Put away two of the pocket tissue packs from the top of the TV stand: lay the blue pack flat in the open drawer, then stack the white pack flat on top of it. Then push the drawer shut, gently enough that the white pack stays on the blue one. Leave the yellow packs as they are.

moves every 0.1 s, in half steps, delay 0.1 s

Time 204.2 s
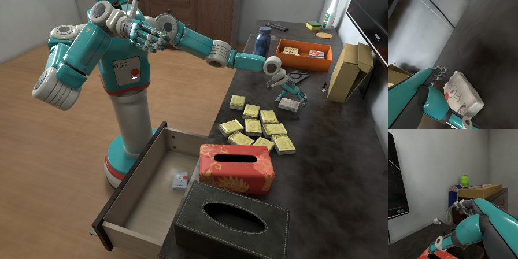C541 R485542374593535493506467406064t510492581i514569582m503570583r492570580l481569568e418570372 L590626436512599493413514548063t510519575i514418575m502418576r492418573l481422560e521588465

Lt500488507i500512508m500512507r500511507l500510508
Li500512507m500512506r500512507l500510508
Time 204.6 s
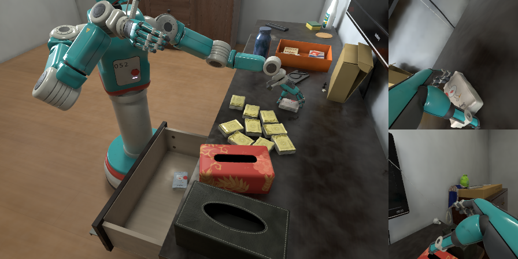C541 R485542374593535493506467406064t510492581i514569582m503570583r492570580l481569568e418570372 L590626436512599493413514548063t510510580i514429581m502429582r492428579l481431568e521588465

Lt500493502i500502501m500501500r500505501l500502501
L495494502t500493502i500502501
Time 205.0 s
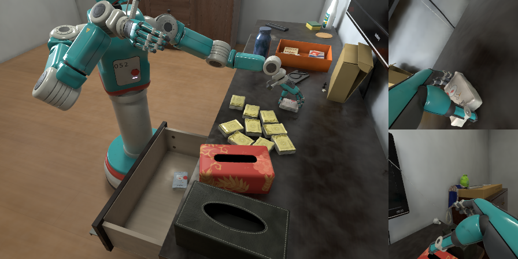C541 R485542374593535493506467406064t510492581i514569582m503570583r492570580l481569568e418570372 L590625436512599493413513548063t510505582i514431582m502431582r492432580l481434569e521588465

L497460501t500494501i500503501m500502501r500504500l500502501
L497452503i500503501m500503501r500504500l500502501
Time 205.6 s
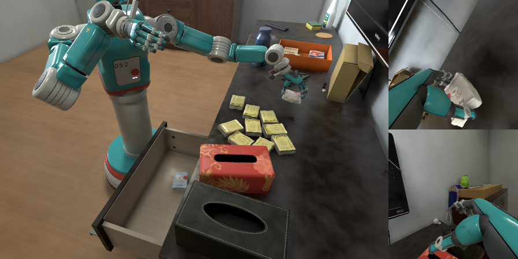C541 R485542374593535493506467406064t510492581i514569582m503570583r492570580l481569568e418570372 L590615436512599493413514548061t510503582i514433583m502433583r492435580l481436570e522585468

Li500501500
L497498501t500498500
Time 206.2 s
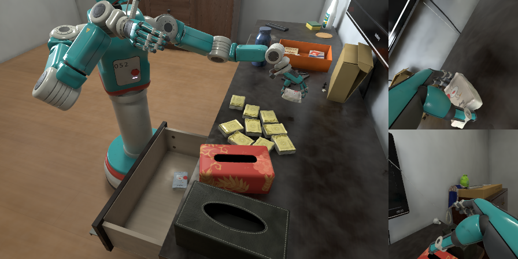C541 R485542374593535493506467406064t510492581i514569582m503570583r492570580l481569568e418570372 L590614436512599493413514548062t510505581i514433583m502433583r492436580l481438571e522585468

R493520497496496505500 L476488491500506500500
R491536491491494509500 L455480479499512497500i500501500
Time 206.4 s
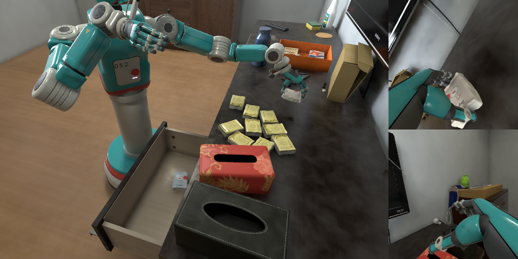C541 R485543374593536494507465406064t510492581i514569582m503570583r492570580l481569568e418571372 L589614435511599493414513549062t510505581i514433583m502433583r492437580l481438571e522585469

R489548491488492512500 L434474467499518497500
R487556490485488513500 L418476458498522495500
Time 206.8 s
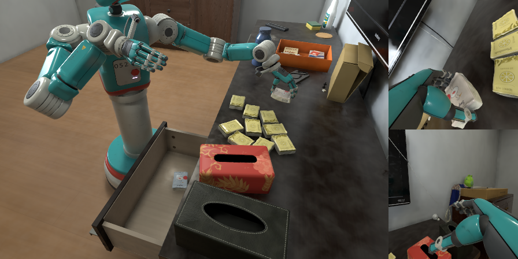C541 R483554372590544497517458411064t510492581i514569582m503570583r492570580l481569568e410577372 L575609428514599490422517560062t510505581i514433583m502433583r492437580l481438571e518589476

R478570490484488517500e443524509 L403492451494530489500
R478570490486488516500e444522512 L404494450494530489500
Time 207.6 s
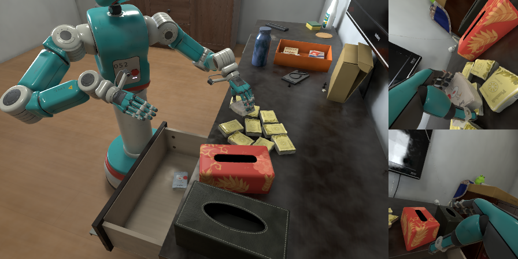C541 R472586368579561499539447425064t510492581i514569582m503570583r492570580l481569568e386587379 L535608406521595476458531585061t511505582i514433582m502433583r492437580l482439571e508600479

R457570507487490514500 L407500449511532509500
R456568510487490514500 L407502449511532509500
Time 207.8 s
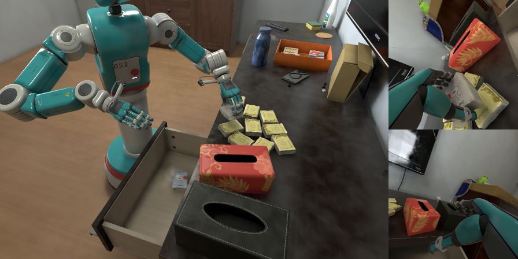C541 R468594369576564499544446429064t510492581i514569582m503570583r492570580l481569568e381588382 L525608401516596477468527591061t511505582i514433582m502433583r492437580l482439572e510600475

R453564516487490514500 L409506449511532509500
R451562520487490514500 L412512451509532509500
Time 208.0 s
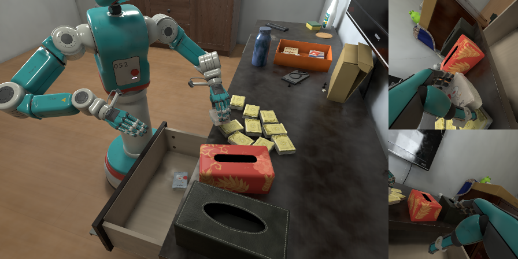C541 R463601370573568498550445433064t510492581i514569582m503570583r492570580l481569568e376588385 L516608395510598480478522595061t511505582i514433582m502433583r492437580l482439572e511601469

R450560523487490514500 L417524455511532509500
R449560525487490514500 L424542459510528507500
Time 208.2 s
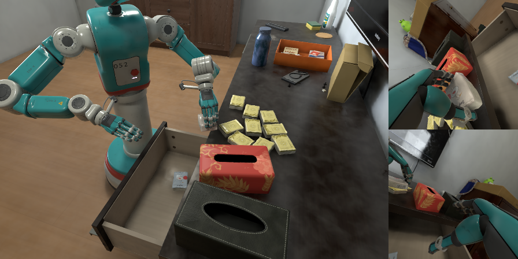C541 R458608372570572498555444438064t510492581i514569582m503570583r492570580l481569568e372588389 L506610390505598483489518598061t511505582i514433582m502433583r492437580l482439572e511602462

R449560525485490513500 L431560464505520504500
R450558523485488513500 L442576469501512503500
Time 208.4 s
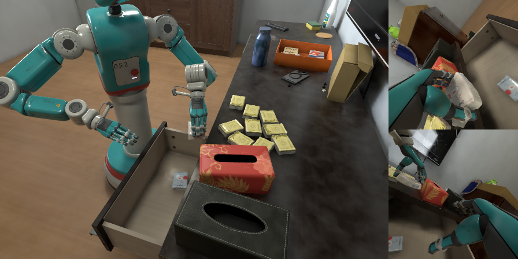C541 R452614375566575496560444443064t510492581i514569582m503570583r492570580l481569568e368587392 L498615386501599486498514599061t511505582i514433582m502433583r492437580l482439572e508604457

R448560522487488514500 L455588477500506500500
R450560523486488516500 L464594482498506499500
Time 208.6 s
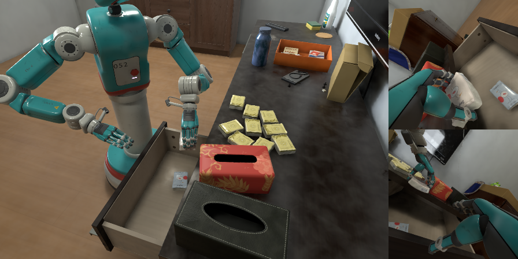C541 R447621377563578495565444448064t510492581i514569582m503570583r492570580l481569568e365587397 L492624382500599486501514599061t511505582i514433582m502433583r492437580l482439572e504608455

R450562523484488517500 L469598486498506499500
R455564521484488517500 L475598488500506500500
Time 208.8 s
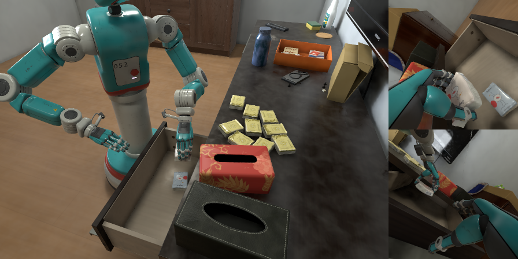C541 R442627379558581493570446454064t510492581i514569582m503570583r492570580l481569568e362589402 L489635380500599486503514599061t511505582i514433582m502433583r492437580l482439572e500610455

R464568516484488517500 L484594492
R477568512484488517500e516540542 L493584497
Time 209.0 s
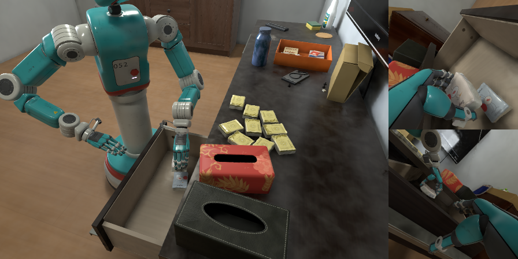C541 R437634381554584491576448461064t510492581i514569582m503570583r492570580l481569568e361591408 L486645379500599486505514599061t511505582i514433582m502433583r492437580l482439572e496612455

R490562508487490514500e523540532 L497570501
R498554504491492511500 L499556502
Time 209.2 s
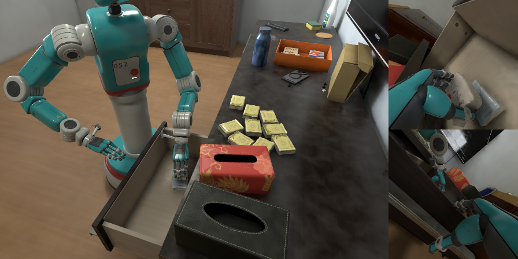C541 R435642382549586488580450467064t510492581i514569582m503570583r492570580l481569568e362596414 L486654379500599486505514599061t511505582i514433582m502433583r492437580l482439572e493613454

R506544501491494509500 L501542503
R507530499495496506500 L502526501t499498500r500501500l500498499
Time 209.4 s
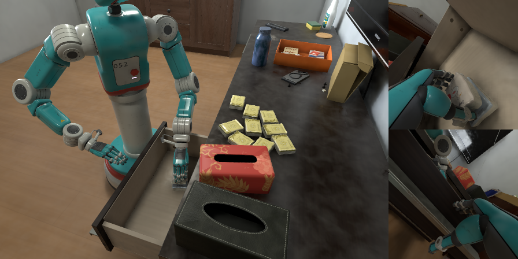C541 R435647382546588487583452471064t510492581i514569582m503570583r492570580l481569568e365600416 L486660379500599486505514599061t511505582i514433582m502433583r492437580l482439572e492614453

R504512500 L500512500t499504499i500496498m500495498r500495499l500493497
Lt499509497i500490496m500490496r500488497l500488493
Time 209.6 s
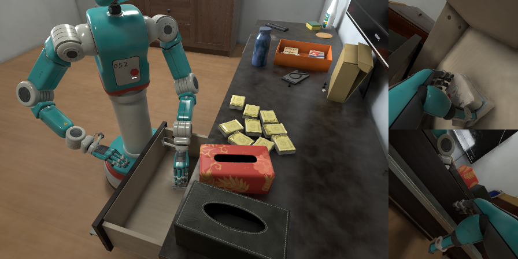C541 R436650381545588486584453473064t510492581i514569582m503570583r492570580l481569568e367602416 L486662379500599486505514599062t511505582i514433582m502433583r492437580l482439571e491614452

Lt499511495i500489494m500489495r500486495l500486491
Lt499509495i500492496r500488495
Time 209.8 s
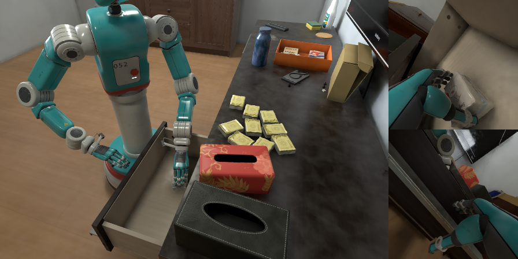C541 R436650381545588486584453473064t510492581i514569582m503570583r492570580l481569568e367602416 L486662379500599486505514599063t510511580i514427580m502427580r492429579l482432568e491614452

Lt500505497r500494497
Lt500501499
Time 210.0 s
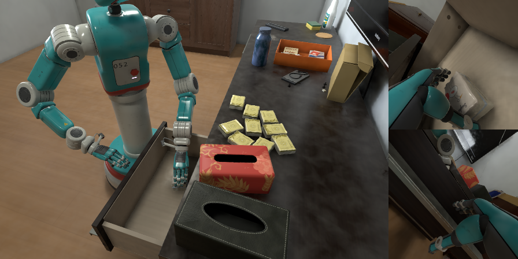C541 R436650381545588486584453473064t510492581i514569582m503570583r492570580l481569568e367602416 L486662379500599486505514599063t509516577i514422577m502422578r492422575l482427565e491614452

hold
hold
Ll499498498
hold
Ll499498498
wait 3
L503500503
R499498502 Ll500498498
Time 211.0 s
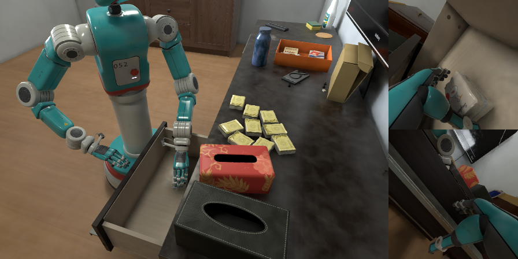C541 R436650381545588486584453473064t510492581i514569582m503570583r492570580l481569568e367602416 L486662379500599486505514599063t510516577i514422577m502421577r492421575l482425563e491614452

Ll500498498
hold
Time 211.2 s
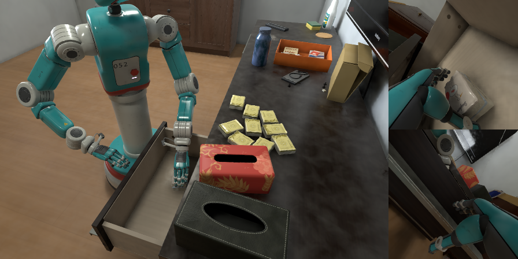C541 R436650382545588486584453473064t510492581i514569582m503570583r492570580l481569568e367602416 L486662379500599486505514599063t510516577i514422577m502421577r492421575l482425563e491614452

hold
L500482500
L500462500
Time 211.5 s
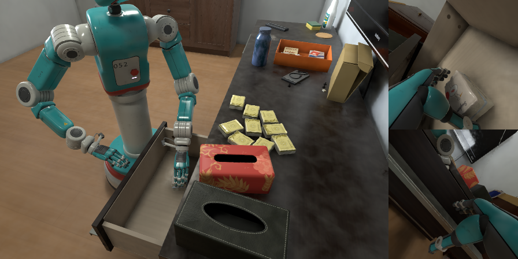C541 R436650382545588486584453473064t510492581i514569582m503570583r492570580l481569568e367602416 L486662379500599486505514599063t510516577i514422577m502421577r492421575l482425563e491614452

L501442503
L501426503
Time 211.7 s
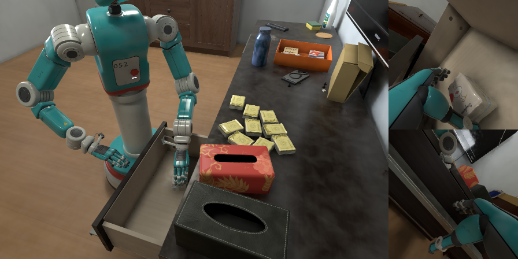C541 R436650382545588486584453473064t510492581i514569582m503570583r492570580l481569568e367602416 L486659379500599486505514599063t510516577i514422577m502421577r492421575l482425563e492614453

L499410502497500501500
L499400502496500500500
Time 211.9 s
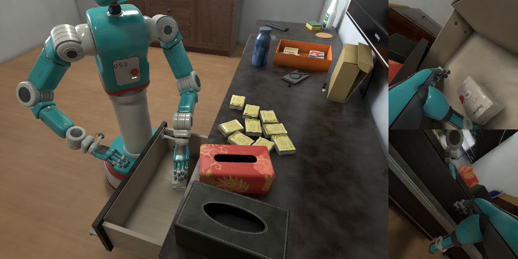C541 R436650382545588486584453473064t510492581i514569582m503570583r492570580l481569568e367602416 L486651379500599486505514599063t510516577i514422577m502421577r492421575l482424562e494613454

L499398502494500499500
L499398502492500498500
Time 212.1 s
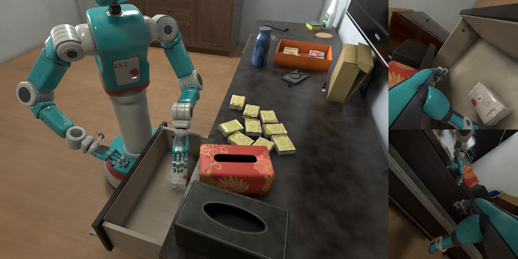C541 R436650382545588486584453473064t510492581i514569582m503570583r492570580l481569568e367602416 L486641379500599485505515599063t510516577i514422577m502421577r492421575l482424562e496612455

L499398502492500498500
L499398502490500498500
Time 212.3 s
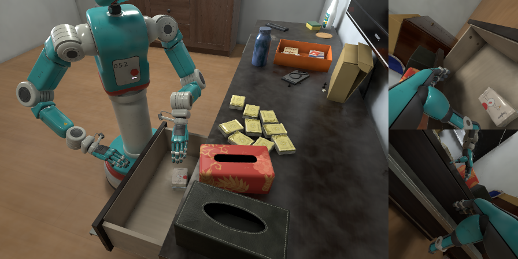C541 R436650382545588486584453473064t510492581i514569582m503570583r492570580l481569568e367602416 L486630379500598482505518598063t510516577i514422577m502421577r492421575l482424562e498611454

L499402502486500498500
L500410504479500497500
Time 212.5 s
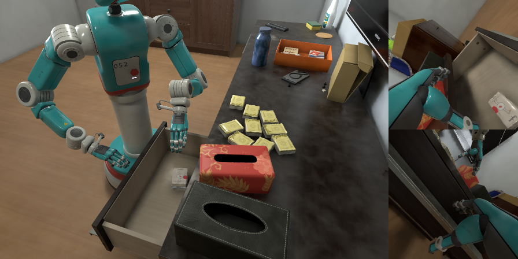C541 R436650382545588486584453473064t510492581i514569582m503570583r492570580l481569568e367602416 L486619379501598479505521598063t510516577i514422577m502421577r492421575l482424562e500610451

L500430504481500498500
L501450503487500499500
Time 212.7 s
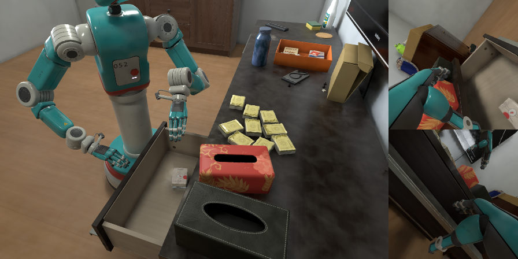C541 R436650382545588486584453473064t510492581i514569582m503570583r492570580l481569568e367602416 L486610379502596472506528596063t510516577i514422577m502421577r492421575l482424562e501608449

L499474502494500499500
L499490502
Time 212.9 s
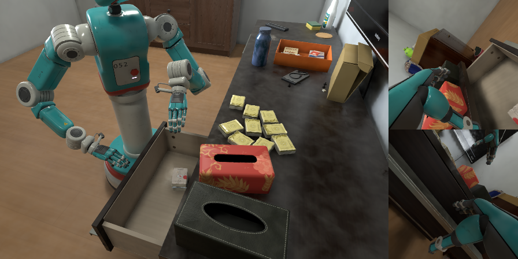C541 R436650382545588486584453473064t510492581i514569582m503570583r492570580l481569568e367602416 L486604379502594467506533594063t510516577i514422577m502421577r492421575l482424562e502608448

hold
hold
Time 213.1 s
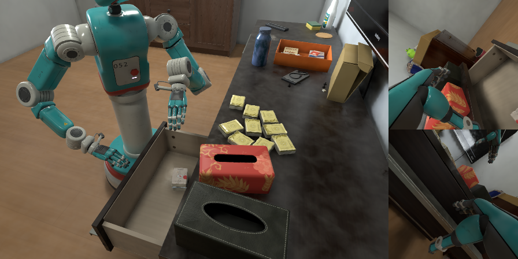C541 R436650382545588486584453473064t510492581i514569582m503570583r492570580l481569568e367602416 L486603379502594466506534594063t510516577i514422577m502421577r492421575l482424562e502607448

R513500495498500499500
R528500491
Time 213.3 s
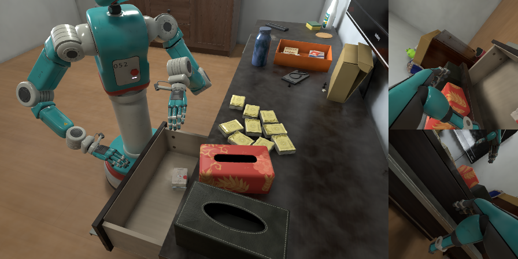C541 R436650382545588486584453473064t510492581i514569582m503570583r492570580l481569568e367602416 L486603379502594466506534594063t510516577i514422577m502421577r492421575l482424562e502607447

R534498489
R533498491
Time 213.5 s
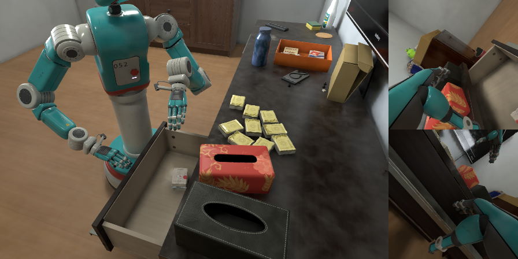C541 R439650380545588485584453473064t510492581i514569582m503570583r492570580l481569568e369603413 L486603379502594466506534594063t510516577i514422577m502421577r492421575l482424562e502607447

R537498491
R543498489
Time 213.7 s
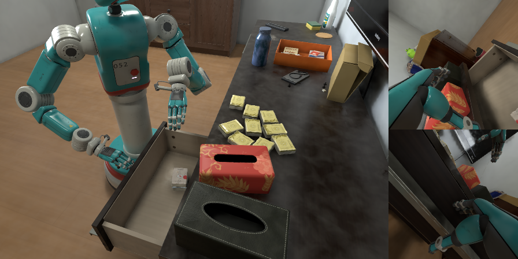C541 R443650379545588486584453473064t510492581i514569582m503570583r492570580l481569568e370602409 L486603379502594466506534594063t510516577i514422577m502421577r492421575l482424562e502607448

R557500482
R570502477i500507498m500507499r500505499
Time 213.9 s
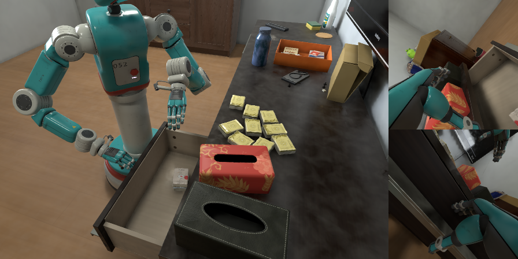C541 R446649378545588485584452473062t510492581i514564584m502564583r492566581l481569568e372601403 L486603379503594466506534594063t510516577i514422577m502421577r492421575l482424562e502607447

R575502475i500508497m500508499 L502500501
R574502477i500509497m500509499r500506498
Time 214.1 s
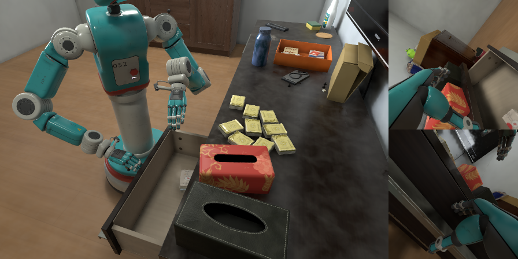C541 R453650376545588485584452473062t510492581i514564584m503564583r492566581l481569568e378601396 L486603379502594466506534594063t510516577i514422577m502421577r492421575l482424562e502607448

R574500477i500510496m500510498r500507498
R576498478i500510496r499507498
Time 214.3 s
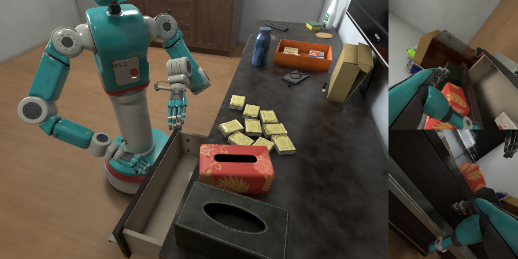C541 R460650374545588485584452473063t510492581i514565584m503565583r492567581l481569568e384601391 L486603379502594466506534594063t510516577i514422577m502421577r492421575l482424562e502607447

R577498476i500511496m499510498
R577498476m499511498r499507498
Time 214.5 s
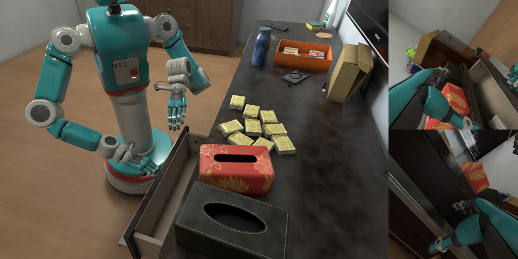C541 R468650371545588485584453473064t510492581i514566583m503566583r492568581l481569568e391602388 L486603379502594466506534594063t510516577i514422577m502421577r492421575l482424562e502607447

R576496478i499511495 L501500503
R571496480i499511495m498511498
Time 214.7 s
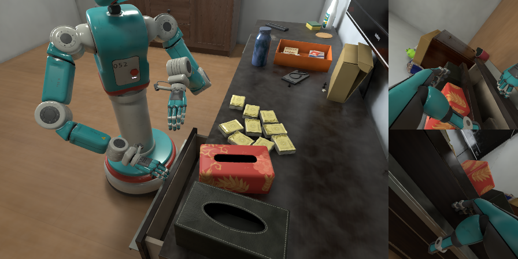C541 R475650369545588485584453473064t510492581i515567583m504567583r492569580l481569568e399602387 L486603379502594466506534594063t510516577i514422577m502421577r492421575l482424562e502607447

R558496485i499511495r498507498
R543494489i499511495m498511497
